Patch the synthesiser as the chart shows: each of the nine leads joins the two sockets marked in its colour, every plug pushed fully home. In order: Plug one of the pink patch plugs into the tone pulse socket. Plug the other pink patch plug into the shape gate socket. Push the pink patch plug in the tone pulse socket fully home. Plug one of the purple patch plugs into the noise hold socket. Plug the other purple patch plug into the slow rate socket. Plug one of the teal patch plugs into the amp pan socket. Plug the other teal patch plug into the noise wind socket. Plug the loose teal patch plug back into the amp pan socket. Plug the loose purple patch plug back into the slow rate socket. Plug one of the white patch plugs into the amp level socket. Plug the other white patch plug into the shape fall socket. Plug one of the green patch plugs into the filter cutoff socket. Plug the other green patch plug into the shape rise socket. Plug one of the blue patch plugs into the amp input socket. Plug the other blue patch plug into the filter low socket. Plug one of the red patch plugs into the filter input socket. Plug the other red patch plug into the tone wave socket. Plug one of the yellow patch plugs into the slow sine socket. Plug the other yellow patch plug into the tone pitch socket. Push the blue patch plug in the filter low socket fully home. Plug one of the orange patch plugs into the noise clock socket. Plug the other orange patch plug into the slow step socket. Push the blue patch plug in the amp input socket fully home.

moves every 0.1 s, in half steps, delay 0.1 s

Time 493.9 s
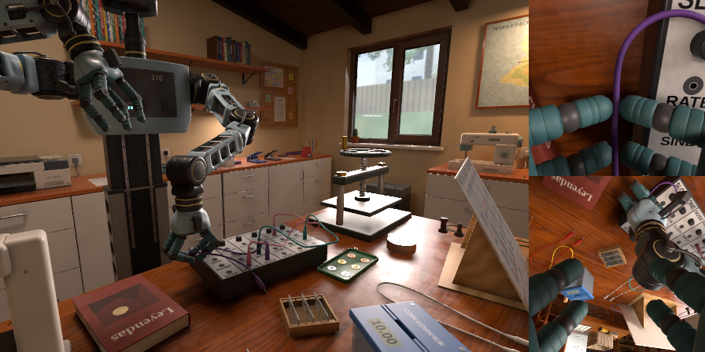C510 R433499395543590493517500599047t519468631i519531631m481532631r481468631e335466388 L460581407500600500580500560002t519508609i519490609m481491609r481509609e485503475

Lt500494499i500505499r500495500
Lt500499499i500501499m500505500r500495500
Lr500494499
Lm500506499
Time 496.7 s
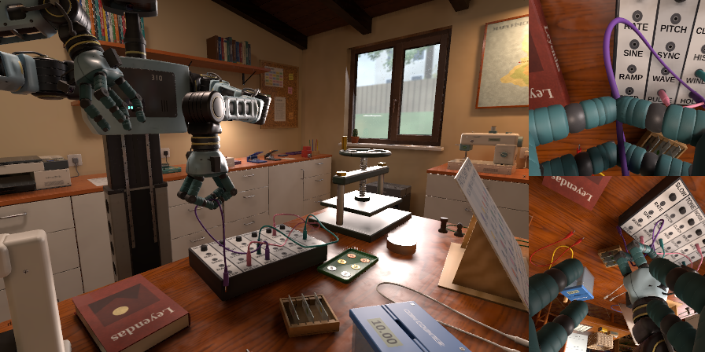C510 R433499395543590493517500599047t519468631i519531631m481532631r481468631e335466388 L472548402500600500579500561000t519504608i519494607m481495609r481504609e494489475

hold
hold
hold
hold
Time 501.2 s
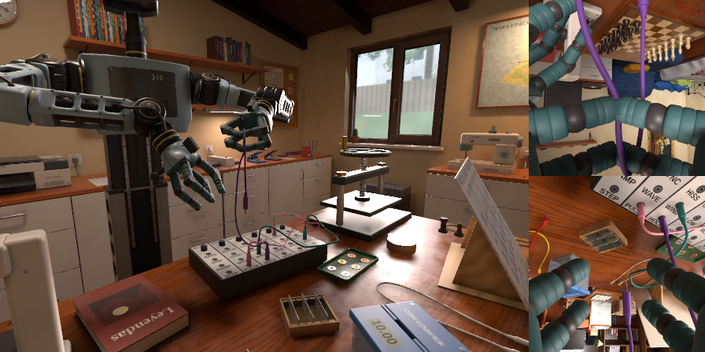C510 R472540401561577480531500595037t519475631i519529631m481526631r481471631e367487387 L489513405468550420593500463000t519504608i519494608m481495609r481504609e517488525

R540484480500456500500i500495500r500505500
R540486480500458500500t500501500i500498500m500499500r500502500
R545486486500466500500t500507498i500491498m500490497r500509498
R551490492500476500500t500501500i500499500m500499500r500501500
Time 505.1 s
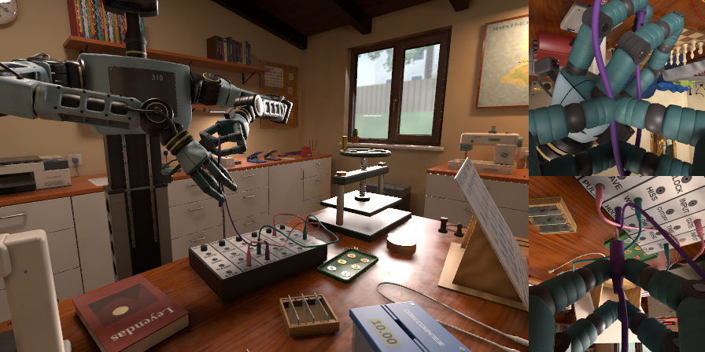C510 R478540412566575503495501600004t519491629i519510630m481505630r481496630e370484387 L472517420468550419593500464000t519504608i519494607m481495609r481504609e516489536

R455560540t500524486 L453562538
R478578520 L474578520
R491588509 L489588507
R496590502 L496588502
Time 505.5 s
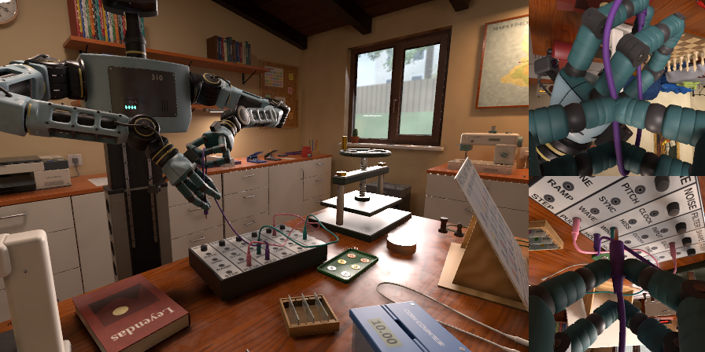C510 R469548419567574503495501600004t519491629i519510630m481505630r481496630e364491388 L463527427468550420593500463000t519504608i519494608m481495609r481504609e514492540

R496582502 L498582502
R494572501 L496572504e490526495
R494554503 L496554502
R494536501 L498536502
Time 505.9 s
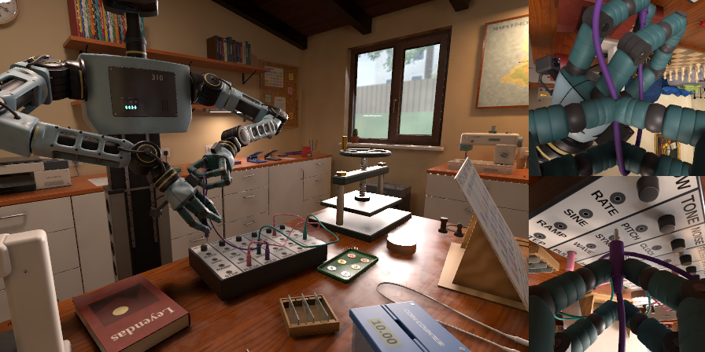C510 R469563420567574504495500600004t519491629i519510630m481505630r481496630e364498391 L463541427467550420593500463000t519504608i519494607m481495609r481504609e512498540

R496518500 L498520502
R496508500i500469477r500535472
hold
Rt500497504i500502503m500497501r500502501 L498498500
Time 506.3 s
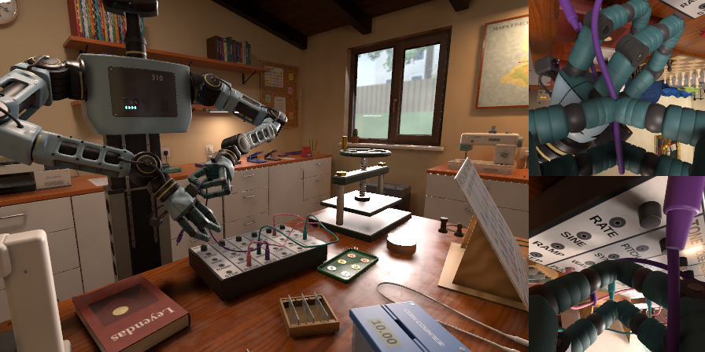C510 R469568420567574503495500600000t519495627i519505628m481505630r481496630e364501392 L463546428467550420593500463000t519504608i519494607m481495609r481504609e511500540

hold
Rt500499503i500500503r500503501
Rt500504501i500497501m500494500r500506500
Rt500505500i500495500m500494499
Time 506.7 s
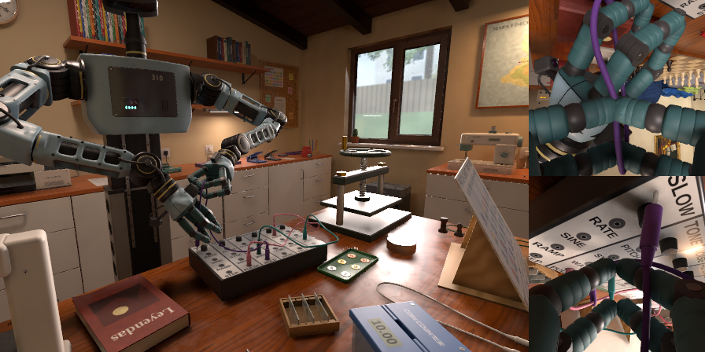C510 R468568420567574503495500600000t519492631i519507631m481506632r481493632e364501392 L463546427468550420593500463000t519504608i519494607m481495609r481504609e511500539

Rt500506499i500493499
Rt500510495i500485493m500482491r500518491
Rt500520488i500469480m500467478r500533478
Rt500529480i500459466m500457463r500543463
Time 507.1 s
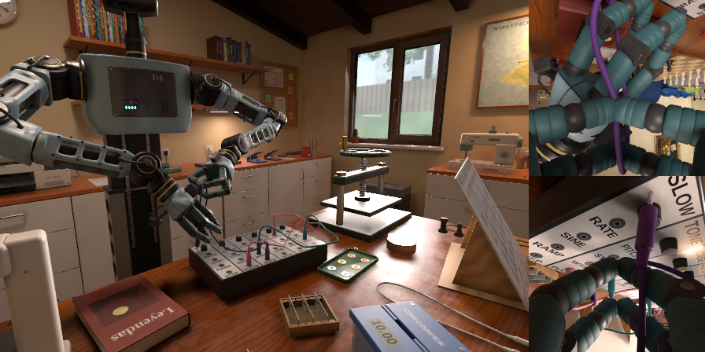C510 R468568420567574503495500600000t519495632i519506633m481506634r481494633e364501392 L463546427468550420593500463000t519504608i519494607m481495609r481504609e511500539

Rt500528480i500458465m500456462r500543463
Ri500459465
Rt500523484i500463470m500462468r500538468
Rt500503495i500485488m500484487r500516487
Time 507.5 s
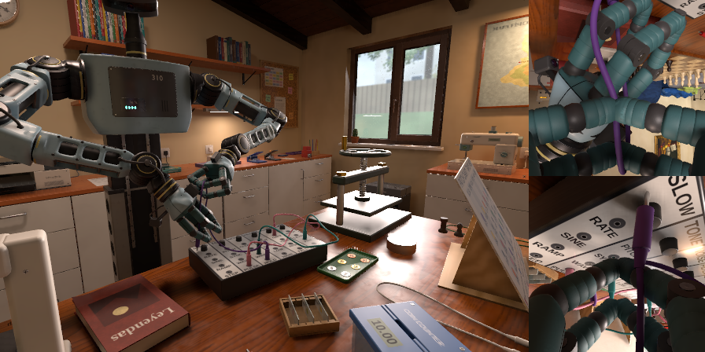C510 R468568420567574503495500600000t519497630i519506632m481505633r481496633e364501392 L463546427468550420593500463000t519504608i519494607m481495609r481504609e511500539

Rt500480501i500515498m500515498r500484498
Rt500478501i500527500m500527499r500473499
Rt500476502
hold
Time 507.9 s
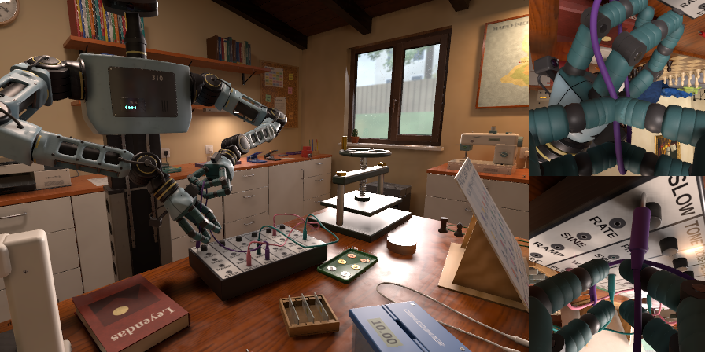C510 R468568420567574503495500600017t519482631i519515630m481515631r481485631e364501392 L463546427468550420593500463000t519504608i519494607m481495609r481504609e511500539

hold
Rr500497500
hold
hold
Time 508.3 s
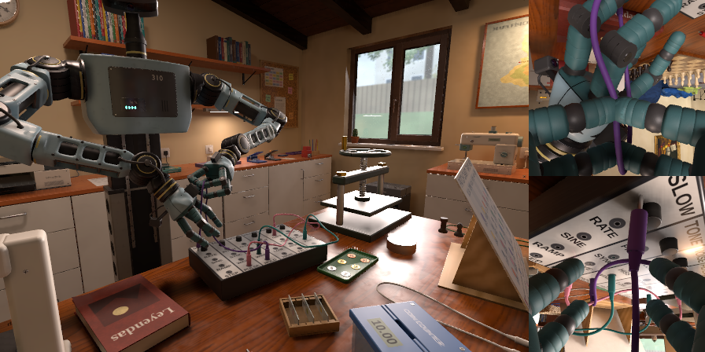C510 R468568420567574503495500600047t519468631i519532632m481532631r481469631e364501392 L463546427468550420593500463000t519504608i519494607m481495609r481504609e511500539

hold
L498498500
R492490501 L498488502
R484476499 L498474502
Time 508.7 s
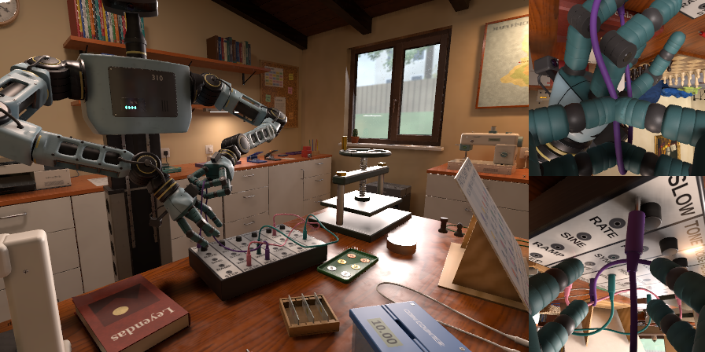C510 R468568420567574503495500600048t519468631i519532632m481532631r481468631e364501392 L463546427468550420593500463000t519504608i519494607m481495609r481504609e511500539

R474462500 L498460500
R468454501 L498448500
R468450497 L505442494
R477448488 L515442485
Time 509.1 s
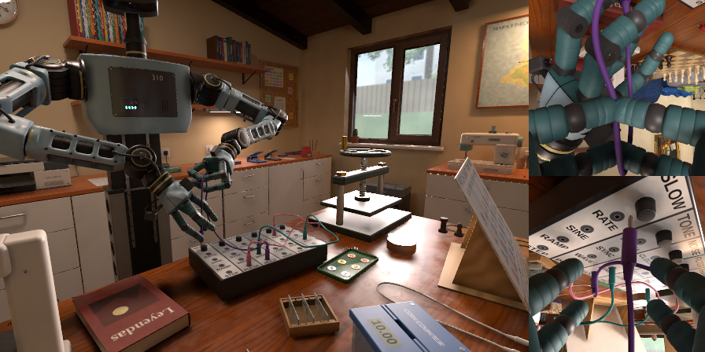C510 R465563420567574503495500600048t519468631i519532632m481532631r481468631e361498391 L463540427468550420593500463000t519504608i519494608m481495609r481504609e512498540

R492448477 L530444471
R513448463500500502500 L543446462e520462474
R526450454 L554448455
R534450449500500504500 L558448451
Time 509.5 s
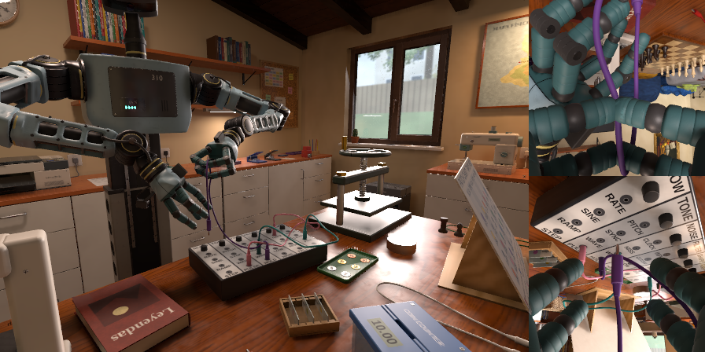C510 R463554416567574503495500600048t519468631i519532632m481532631r481468631e357492388 L467531423468550420593500463000t519504608i519494608m481495609r481504609e514493537

R536450447 L560450451
R535448445 L560450451
R535448445500498502500 L560450451
R537448445 L560448451
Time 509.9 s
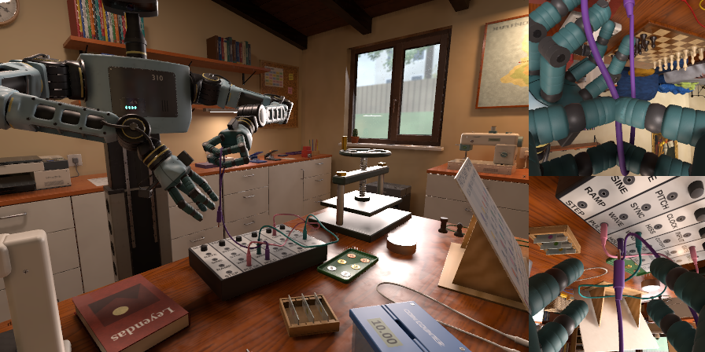C510 R469546407566575503495500600048t519468631i519532632m481532631r481468631e361485386 L477523415467550420593500463000t519504608i519494607m481495609r481504609e517488532

R534454449500500502500 L554454455
R529462459 L545460462
R518474472 L530474475
R507484485498500500500 L515484487
